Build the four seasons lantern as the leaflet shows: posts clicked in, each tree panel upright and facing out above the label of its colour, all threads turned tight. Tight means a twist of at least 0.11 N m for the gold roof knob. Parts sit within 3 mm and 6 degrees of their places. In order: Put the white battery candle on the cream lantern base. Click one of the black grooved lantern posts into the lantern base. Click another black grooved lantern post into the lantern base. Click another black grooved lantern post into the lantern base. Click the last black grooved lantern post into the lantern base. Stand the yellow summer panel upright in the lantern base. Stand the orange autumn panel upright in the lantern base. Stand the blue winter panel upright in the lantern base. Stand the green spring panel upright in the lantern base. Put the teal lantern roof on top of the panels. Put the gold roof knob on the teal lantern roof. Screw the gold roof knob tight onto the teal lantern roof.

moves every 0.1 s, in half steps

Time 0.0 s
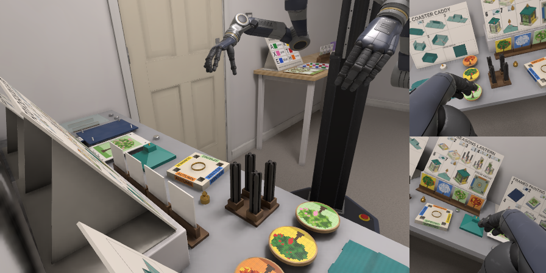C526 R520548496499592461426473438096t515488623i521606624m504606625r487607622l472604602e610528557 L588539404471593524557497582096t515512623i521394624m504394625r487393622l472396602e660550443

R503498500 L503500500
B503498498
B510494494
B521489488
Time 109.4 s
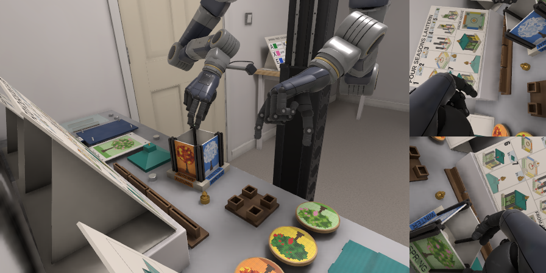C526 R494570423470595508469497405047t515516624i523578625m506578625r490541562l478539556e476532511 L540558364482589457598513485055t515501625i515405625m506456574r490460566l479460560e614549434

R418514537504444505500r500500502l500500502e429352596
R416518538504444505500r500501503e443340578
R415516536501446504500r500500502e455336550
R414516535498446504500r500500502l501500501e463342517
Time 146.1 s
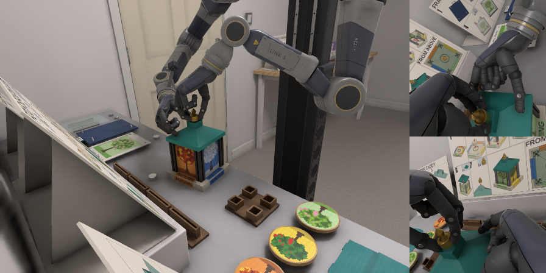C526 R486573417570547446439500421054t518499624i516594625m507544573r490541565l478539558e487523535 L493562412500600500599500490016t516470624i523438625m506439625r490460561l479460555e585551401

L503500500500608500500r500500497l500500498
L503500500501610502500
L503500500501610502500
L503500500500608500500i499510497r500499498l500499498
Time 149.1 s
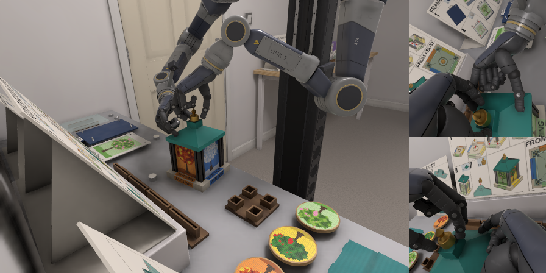C526 R486573417570547446439500421054t518500624i516594625m507544573r490541565l478539558e487523535 L493562412500600501600500505034t515478624i523428626m506429625r490460566l479461560e585551400

L501500502497406500500
L501500502497412500500
L501500502499422498500
L503498500499436498500
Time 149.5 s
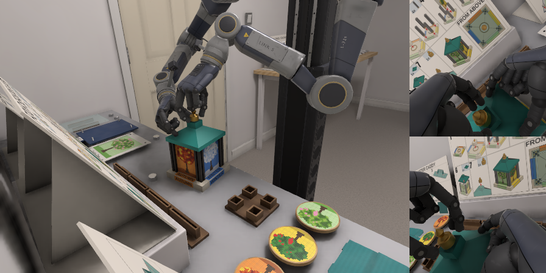C526 R486573417570547446439500421054t518500624i516594625m507544573r490541565l478539558e487523535 L493562412500600500578500563034t515478624i523428626m506429625r490460566l479460560e579550403

L503498500500462500500
hold
hold
hold
Lt500496501i500506500m500504501
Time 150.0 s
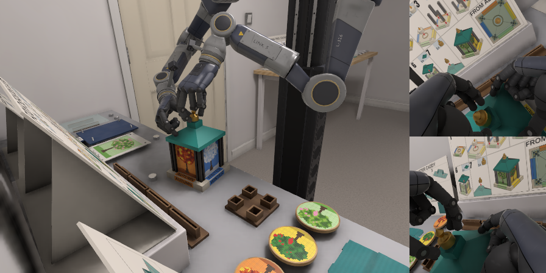C526 R486573417570547446439500421054t518499624i516594625m507544573r490541565l478539558e487523535 L493561412500600500570500571034t515478624i523428626m506429625r490460566l479460560e576549404

L503502500
Lt500495500i500506500m500505500
Lt500494500i500506500m500506500
L502500499t500494500i500506500m500506500
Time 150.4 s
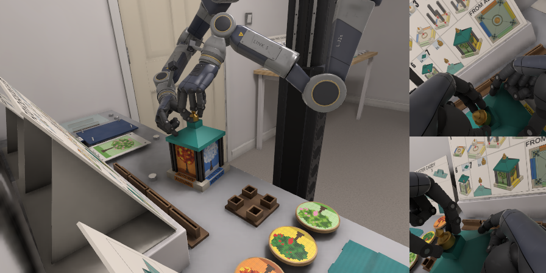C526 R486573417570547446439500421054t518500624i516594625m507544573r490541565l478539558e487523535 L493562412500600500571500571023t515473625i523436626m506434626r490460566l479460560e576549404

Lt500498500i500506500m500505500
Lt500500499i500501499m500506499
L503500500500504500500t501491497i500504498m500503498
L503500500500528500500t501484496i499506498m500505498r500500497l500500497
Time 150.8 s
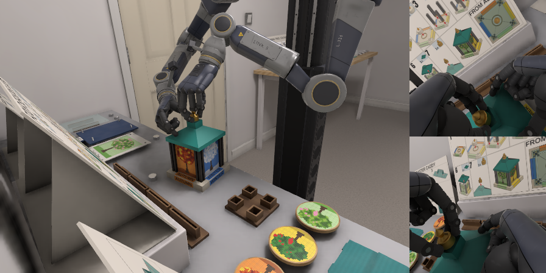C526 R486573417570547446439500421054t518499624i516594625m507544573r490541565l478539558e487523535 L493562412500600500571500570019t515473625i524439625m506439626r490460566l479460560e576549404

L503500500500554500500t502481495i499507498m500506497
L503500500500572500500t501485497i499506499m500505498r500500497
L503500500500582500500t500486496i499506498m500506497r500500497l501500498
L503500500500590500500t500485496i499507498r500500497l501499498e522502482
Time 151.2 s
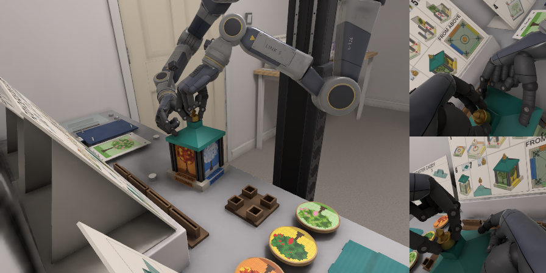C526 R486573417570547446439500421054t518499624i516594625m507544573r490541565l478539558e487523535 L493562412501600500597499526017t516470625i524439626m506438625r490460562l479460557e584551402

L503500500500598500500t500483495i498508497m500507497l501499498
L503500500501604502500t500482494i498509497m499508497r500500497l500500498
L503500500501608502500l500500498
L502500499500610500500r500499497l500500498
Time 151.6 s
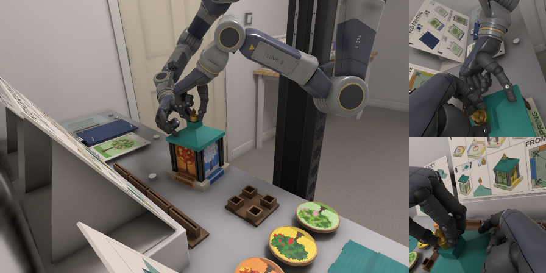C526 R486573417570547446439500421054t518499624i516594625m507544573r490541565l478539558e487523535 L493562412500600500587500451016t516470624i523439625m506438625r490460559l479460554e581548395

L502500499500610500500l500499498
L502500499500606500500
L503500500500602500500
L503500500499596498500r499499499l500499499
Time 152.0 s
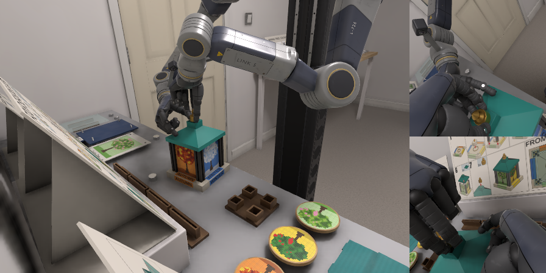C526 R486573417570547446439500421055t518499624i516594625m507544573r490541565l478539558e487523535 L493562412499600500525500403016t516470624i523439625m505439625r490459557l478459552e567539383

L503500500499588498500
L503500500499578498500
L503500500499566498500t498483495r500498499
L503498500500540500500
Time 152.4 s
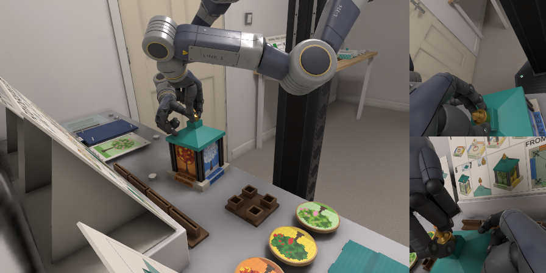C526 R486573417570547446439500421055t518499624i516594625m507544573r490541565l478539558e487523535 L493562412500600500467500406016t516470624i523439625m505439625r490458556l478458551e554528381

hold
hold
L502500499t499487496i499507498m500506498
L502500499499500498500t500495499i500502499m500502499
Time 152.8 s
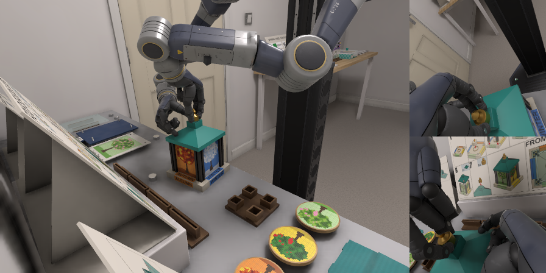C526 R486573417570547446439500421054t518499624i516594625m507544573r490541565l478539558e487523535 L493562412500600500461500408016t515470624i524439625m505438625r490457556l478458551e553527381

Lt500501500i500499500m500499500
L503500500500496500500t500502500i500498500m500498500
L503500500500472500500t500503500i500497500m500497500
L503500500500446500500t500504500i500496500m500496500
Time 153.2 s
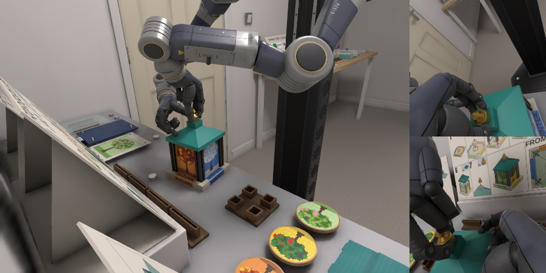C526 R486573417570547446439500421055t518499624i516594625m507544573r490541565l478539558e487523535 L493562412501600500470500405021t515472625i524436626m505436625r490457556l478458551e554528381

L503500500498428501500t500507500i500492500m500491500r500502504l501502502
L503500500498418501500t500505500m501491500r500501504l500501503
L503500500500410500500r500502507l501502506
L501498502500402500500m501498500
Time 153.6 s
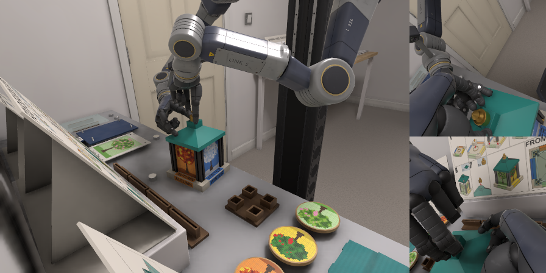C526 R486573417570547446439500421055t518499624i516594625m507544573r490541565l478539558e487523535 L493563412501600500530500405035t515478625i524429626m506427625r490459560l478460554e568539384

L500498500500396500500m500501500r500500504l500501502
L503498500500394500500m500502500r500500502l500500502
L503498500498392501500t500499500r500500502
L503498500498392501500
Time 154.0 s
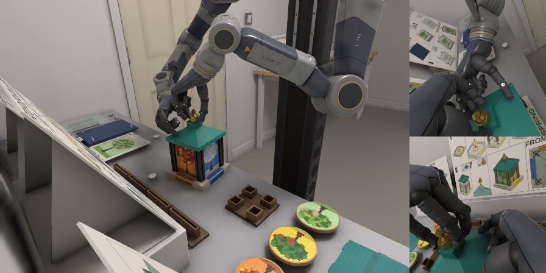C526 R486573417570547446439500421055t518499624i516594625m507544573r490541565l478539558e487523535 L493562412501600500590500456035t515478625i524428626m506428625r490459564l478461558e582549395

L503498500500394500500r500500502l500500501
L501498502500398500500
L501500502497406500500
L501500502497414500500l501500501
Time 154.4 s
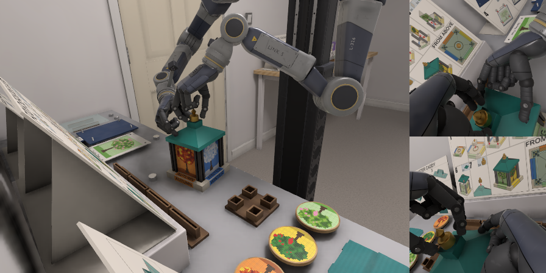C526 R486573417570547446439500421055t518499624i516594625m507544573r490541565l478539558e487523535 L493562412500600501595500532034t515478625i524428626m506428625r490459566l478461559e583551402

L503500500499424498500
L503498500499436498500
L501498502498462501500
hold
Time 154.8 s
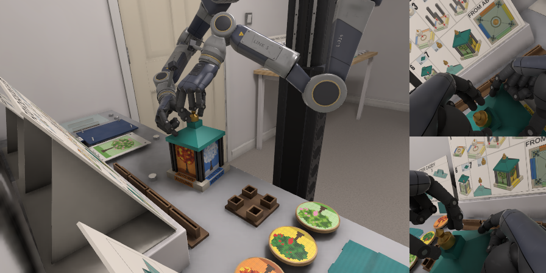C526 R486573417570547446439500421055t518499624i516594625m507544573r490541565l478539558e487523535 L493562412499600500571501571034t515478625i524428626m506428625r490459566l479461560e576549403

L503500500499498498500
hold
L503500500
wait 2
Lt500494500i500506500m500505500
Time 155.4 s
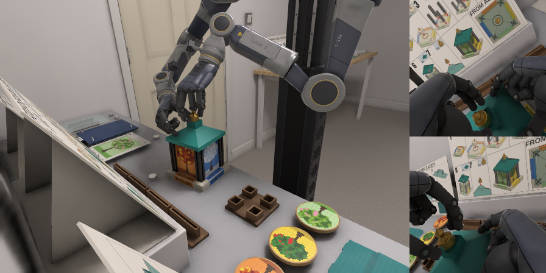C526 R486573417570547446439500421055t518499624i516594625m507544573r490541565l478539558e487523535 L493562412500600500570500571034t515478625i524428626m506428625r490459566l479461560e575548403

L504502499
Lt500494500i500506500
Lt500495500i500506500m500505500
Lt500500499i500506500
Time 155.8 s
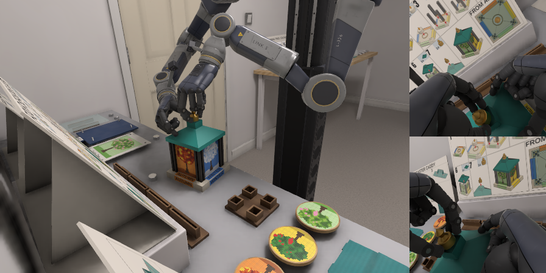C526 R486573417570547446439500421055t518499624i516594625m507544573r490541565l478539558e487523535 L493562412500600500570500571022t515472625i524436626m506434625r490459566l479461560e575549403

Li500506499m500505500
Li500501499m500505500
L502500499500506500500m500505500
L503500500500528500500i499501500m500500499
